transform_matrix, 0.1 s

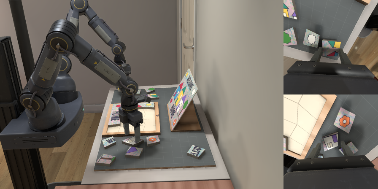R 448 -248 48, 0 0 -100, 60 -80 0, 67. L 370 297 63, 0 0 -100, -97 -24 0, 55. Base. Camera 536 -1329 697, -3 92 -39, 100 1 -6
right matrix: 0.800 0.600 -0.001 0.448 0.600 -0.800 0.002 -0.248 0.001 -0.002 -1.000 0.048; gripper: 0.067
left matrix: 0.242 -0.970 0.001 0.370 -0.970 -0.242 0.002 0.297 -0.001 -0.002 -1.000 0.063; gripper: 0.055
base: 0.000 0.000 0.000

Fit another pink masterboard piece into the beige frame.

right matrix: 0.800 0.600 -0.001 0.448 0.600 -0.800 0.003 -0.248 0.001 -0.003 -1.000 0.047
left matrix: 0.216 -0.976 0.000 0.390 -0.976 -0.216 0.002 0.247 -0.002 -0.001 -1.000 0.070; gripper: 0.053
